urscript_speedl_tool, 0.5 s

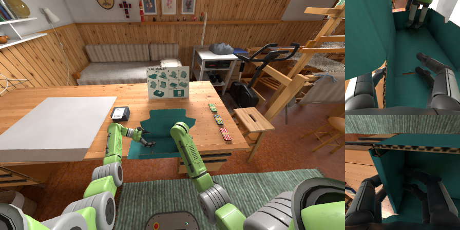R 88 695 420, 21 93 29, -97 24 -6, 10, tips 19 -17 145, 18 10 141, -18 6 141, -18 -20 146. L -131 686 455, 89 45 4, -1 12 -99, 55, tips 18 37 147, 18 -34 146, -18 -37 147, -18 39 146. Base. Head -4 45. Camera 1575, 0 71 71, 100 0 0

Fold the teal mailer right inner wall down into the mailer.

speedl(in_tool([-0.009, 0.009, -0.011, -0.25, -0.01, 0.07]), a=5) # right
rq_move(166) # right
set_thumb([0.000, -0.029, 0.003]) # right
set_index([0.000, 0.036, 0.011]) # right
set_middle([0.000, 0.046, 0.011]) # right
set_ring([0.000, -0.024, 0.001]) # right
speedl(in_tool([0.000, 0.000, 0.000, 0.00, 0.00, 0.00]), a=5) # left
rq_move(173) # left
set_thumb([0.000, 0.000, 0.000]) # left
set_index([0.000, -0.005, 0.000]) # left
set_middle([0.000, 0.000, 0.000]) # left
set_ring([0.000, -0.002, 0.001]) # left
set_base([0.000, 0.000, 0.000])
set_head([0.00, 0.00])
